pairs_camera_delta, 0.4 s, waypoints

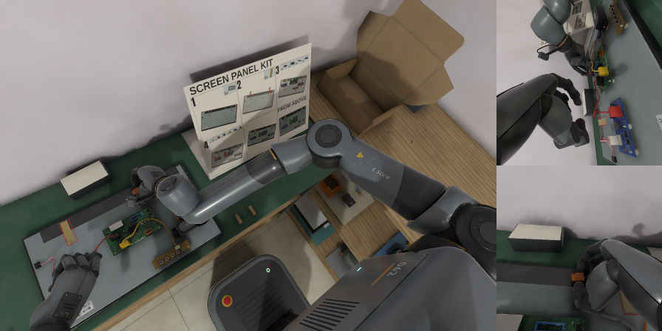R -315 75 710, -58 52 62, -32 -85 42, 7, tips 17 30 107, 25 63 109, 6 44 75, -13 41 66. L -381 219 533, -67 -21 71, -54 80 -27, 12, tips 17 -26 108, 26 -67 109, 6 -43 75, -13 -40 67. Base. Camera 733, 18 -42 -89

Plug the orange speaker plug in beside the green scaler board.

R: position x=+2 y=+0 z=-1 rotation rx=-0.1 ry=+0.1 rz=+0.3 grip=-1 thumb thumb_x=+0 thumb_y=+1 thumb_z=+0 index index_x=+0 index_y=-1 index_z=+0 middle middle_x=+0 middle_y=+0 middle_z=+0 ring ring_x=+0 ring_y=+0 ring_z=+0 | L: position x=+0 y=+0 z=+1 grip=+1 thumb thumb_x=+0 thumb_y=+0 thumb_z=+0 index index_x=+0 index_y=+0 index_z=+1 middle middle_x=+0 middle_y=+0 middle_z=+0 ring ring_x=+0 ring_y=+0 ring_z=+0 | base forward=+0 left=+0 turn_left=-0.1
